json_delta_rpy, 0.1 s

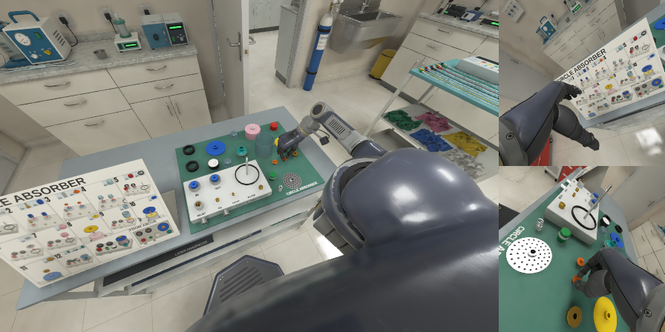R 430 -422 39, 0 0 -100, 31 95 0, 0, tips 15 37 124, 16 56 126, 7 43 71, -10 40 63, -21 39 57. L 319 370 309, 0 0 -100, -100 0 0, 96, tips 15 12 123, 21 -106 124, 4 -106 125, -13 -107 122, -28 -104 102. Base. Head -30 54. Camera 95 -37 631, 51 -30 -81, -50 -86 0

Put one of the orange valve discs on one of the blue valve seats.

{"right": {"position": {"x": 0.4, "y": -0.6, "z": 2.7}, "middle": {"middle_x": 0.0, "middle_y": 0.0, "middle_z": -0.9}, "ring": {"ring_x": 0.0, "ring_y": 0.0, "ring_z": -0.9}, "little": {"little_x": 0.0, "little_y": 1.0, "little_z": -1.8}}}
